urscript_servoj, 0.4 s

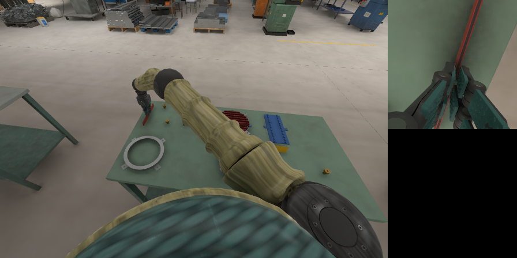R joints 94 -8 9 35 -10 -59 46, 1007 -48 36, 0 0 -100, 54 84 0, 5. Torso joints 781. Base. Camera 121 -32 776, 60 -27 -76, -41 -91 0
servoj([1.6458, -0.1388, 0.1560, 0.6166, -0.1675, -1.0345, 0.8111])
rq_move(243)
set_torso([0.781])
set_base([0.000, 0.000, 0.0000])

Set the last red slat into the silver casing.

servoj([1.7755, -0.1059, 0.1593, 0.8151, -0.1615, -0.9659, 0.8036])
rq_move(255)
set_base([0.000, 0.000, 0.0005])
